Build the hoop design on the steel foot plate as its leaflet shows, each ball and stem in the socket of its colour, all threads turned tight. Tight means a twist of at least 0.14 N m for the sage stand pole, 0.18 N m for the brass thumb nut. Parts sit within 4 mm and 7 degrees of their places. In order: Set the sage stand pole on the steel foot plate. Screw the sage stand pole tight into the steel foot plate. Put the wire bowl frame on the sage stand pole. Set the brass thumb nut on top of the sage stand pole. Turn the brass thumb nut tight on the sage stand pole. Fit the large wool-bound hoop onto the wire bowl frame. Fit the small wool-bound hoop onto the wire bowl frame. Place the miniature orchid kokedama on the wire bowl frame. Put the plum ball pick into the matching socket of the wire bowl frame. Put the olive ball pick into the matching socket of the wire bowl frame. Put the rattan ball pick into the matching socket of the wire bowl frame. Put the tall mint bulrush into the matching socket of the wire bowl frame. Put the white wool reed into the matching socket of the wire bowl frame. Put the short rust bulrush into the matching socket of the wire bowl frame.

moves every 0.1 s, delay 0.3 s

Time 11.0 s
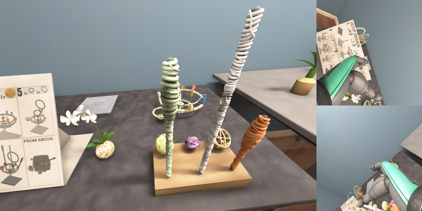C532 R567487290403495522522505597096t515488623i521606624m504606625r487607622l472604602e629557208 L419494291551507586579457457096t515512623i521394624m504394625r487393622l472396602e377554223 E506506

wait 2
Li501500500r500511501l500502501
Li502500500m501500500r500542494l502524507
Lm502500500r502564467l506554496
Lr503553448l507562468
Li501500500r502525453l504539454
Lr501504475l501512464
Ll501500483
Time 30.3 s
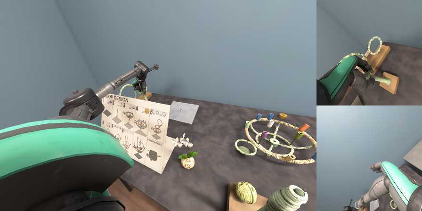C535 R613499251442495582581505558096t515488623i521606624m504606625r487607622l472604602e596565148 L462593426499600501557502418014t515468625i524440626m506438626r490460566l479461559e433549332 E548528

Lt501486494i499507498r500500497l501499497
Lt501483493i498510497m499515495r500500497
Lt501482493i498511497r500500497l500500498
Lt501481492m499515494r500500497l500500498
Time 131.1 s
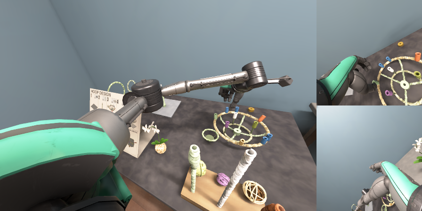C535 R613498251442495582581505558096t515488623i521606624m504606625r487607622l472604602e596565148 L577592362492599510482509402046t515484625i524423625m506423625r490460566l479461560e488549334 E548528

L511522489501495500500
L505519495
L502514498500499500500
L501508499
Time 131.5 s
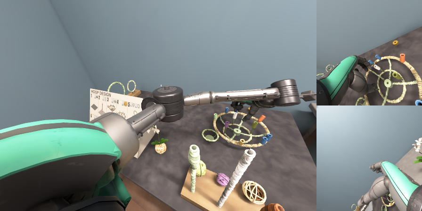C535 R613499251442495582581505558096t515488623i521606624m504606625r487607622l472604602e596565148 L586602354490599512496512401046t515484625i524423625m506423625r490460566l479461560e504553325 E548528

hold
hold
hold
hold
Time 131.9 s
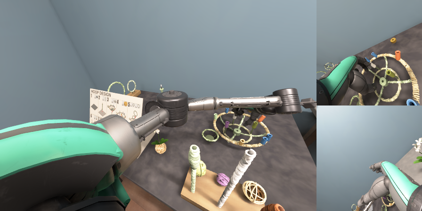C535 R613499251442495582581505558096t515488623i521606624m504606625r487607622l472604602e596565148 L588607352489599512498512401046t515484625i524423625m506423625r490460566l479461560e507556322 E548528

L499506500t500499500i500501500m500501500
L500513500
L500520499
L500524499500500499500
L500526499e502509496
L500526499e503508495
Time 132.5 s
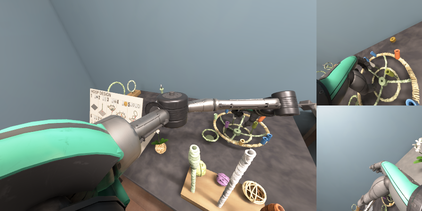C535 R613499251442495582581505558096t515488623i521606624m504606625r487607622l472604602e596565148 L588610353489599512498512401044t515483625i524424625m506423625r490460566l479461560e507557322 E548528

L500523499e503508495
L500519500501499500500
L500514499
L500510499500500500500
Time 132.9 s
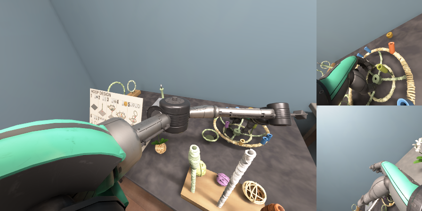C535 R613499251442495582581505558096t515488623i521606624m504606625r487607622l472604602e596565148 L588621352490599512498512401044t515483625i524424625m506424625r490460566l479461560e508561320 E548528

L500505500
hold
hold
hold
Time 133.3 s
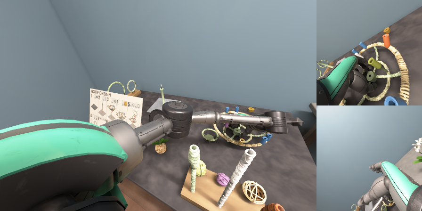C535 R613498251442495582581505558096t515488623i521606624m504606625r487607622l472604602e596565148 L588627352490599513499512401044t515483625i524424625m506424625r490460566l479461560e509564317 E548528

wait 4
Lt500494500i500506500m500505500
Lt500488500i500511500m500511500
Lt500488500i500512500m500511500
L500500499t500495499i499503500m500502500
Lt501482494i499509497m500508497r500500498l500499498
Lt503467486i498516494m499515493r500500497l501500497
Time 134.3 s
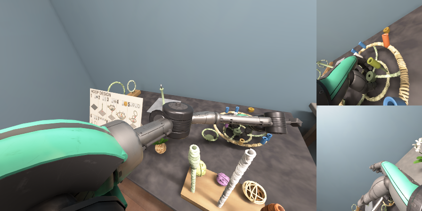C535 R613498251442495582581505558096t515488623i521606624m504606625r487607622l472604602e596565148 L588628352490599512499512401034t515478625i524429626m506428625r490460566l479461560e509564317 E548528

Lt504461481i498521492m499520491
Lt504461481m499520491r500500497l501499497
Lt504461481i497522492m500521491r500500497l501499498
Lt504462482l500500498
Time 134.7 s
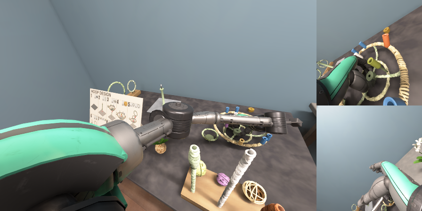C535 R613498251442495582581505558096t515488623i521606624m504606625r487607622l472604602e596565148 L588628352490599513499513401024t516472624i524433625m506432625r490460564l479461558e509564317 E548528

Lt504465484i496520493m500519493r500500497l500500498
L500495501t503469487i496518494m499517494l500500498
L500487501t503471489i497516495m499515495r500499497l500499498
L497477505499501500500t503473490i497515495m499514495l500499498
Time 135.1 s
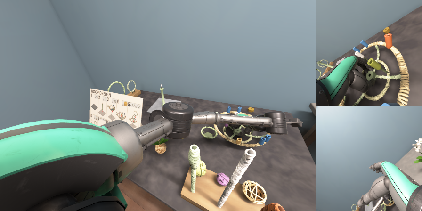C535 R613498251442495582581505558096t515488623i521606624m504606625r487607622l472604602e596565148 L588628352490599513499513401022t515470624i525434625m506432624r490460561l479460555e509564317 E548528

L491470511496502500500t502475491i498514496r500499498
L485465519493502500500t502476492i498513496m500513495r500499498l500499498
L481463527491503501500t502477492i498512496m500512495
L477462532490504501500r500499499e474480522
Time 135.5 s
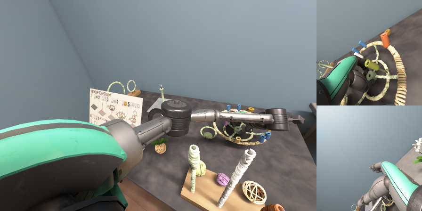C535 R613498251442495582581505558096t515488623i521606624m504606625r487607622l472604602e596565148 L587623352490599512498512401023t515471624i524434625m506432625r490459558l478459553e507562319 E548528

L474463534490505500500r499498499e472480521
L472465535492505499500e471483518
L471468535493505499500
L469471536495505498500t503475491i498513496m501513495
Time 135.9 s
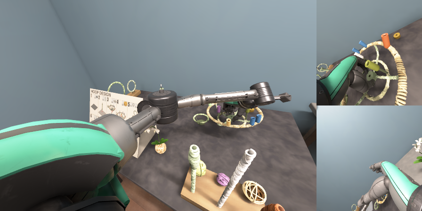C535 R613498251442495582581505558096t515488623i521606624m504606625r487607622l472604602e596565148 L580608362490599500494500400023t515472624i524434625m505433625r490458556l478458551e498555328 E548528

L467473537496505498500
L466475537498504498500
L464476536499504498500
L462478535501504498500e470490506
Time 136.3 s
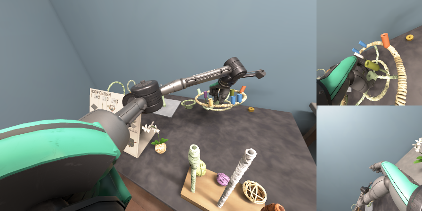C535 R613498251442495582581505558096t515488623i521606624m504606625r487607622l472604602e596565148 L567595377491599490486489402023t515472624i524434625m505433625r490457556l478458551e486550334 E548528

L461478534502504498500e470490505
L460480532503504498500e471492504
L460481531503504498500t503476492i497512497e472495502
L459482531504504499500e472495500
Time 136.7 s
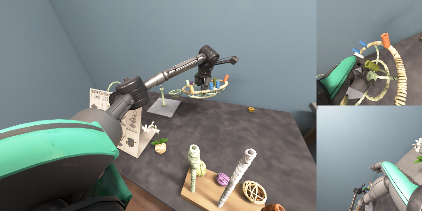C535 R613498251442495582581505558096t515488623i521606624m504606625r487607622l472604602e596565147 L552585392494599489479488403023t515472624i525435625m506432625r490457556l478458551e473546338 E548528

L456483529505503499500e470495499
L455484527506503500500
L454485526507503500500t502478492i498512496m499512495
L454487524507503500500
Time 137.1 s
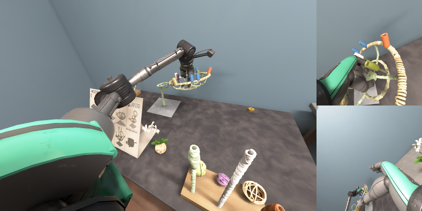C535 R613498251442495582581505558096t515488623i521606624m504606625r487607622l472604602e596565147 L535578406495600494473493404023t515472624i524434625m506432625r490457556l478458551e461543339 E548528

L455488522507503500500
L458491520507503501500
L462495518507502501500t503474491i498512496m500513495
L469502514506502501500i498513496
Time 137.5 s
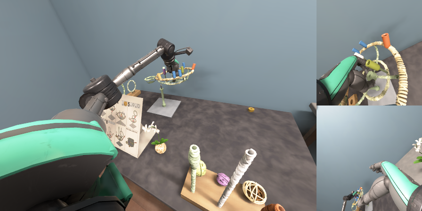C535 R613498251442495582581505558096t515488623i521606624m504606625r487607622l472604602e596565147 L515572418496600503469502405023t515472624i524435625m505433625r490457556l478458551e448542337 E548528

L477509510504501501500t503473490m500513494
L485512507503501500500
L492513503
L497509500
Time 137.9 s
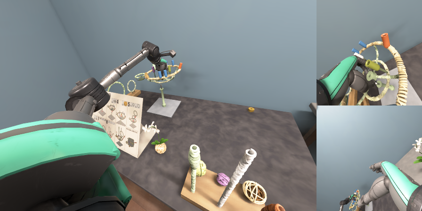C535 R613498251442495582581505558096t515488623i521606624m504606625r487607622l472604602e596565148 L499570426495599513465510407023t515472624i524435625m505433625r490457556l478458551e439542334 E548528

L499504500
hold
Lt502474491
hold
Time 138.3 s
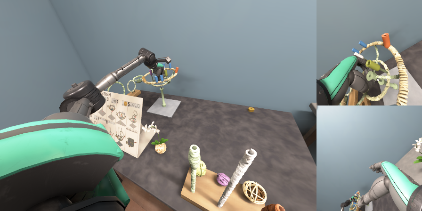C535 R613498251442495582581505558096t515488623i521606624m504606625r487607622l472604602e596565147 L495576428495599515464512407023t515472624i524435625m505433625r490457556l478458551e435543333 E548528

L500499499500499501500
L501499498500497501500
L501499498500496501500
L501499498500496502500t502475491i498512496m501512495
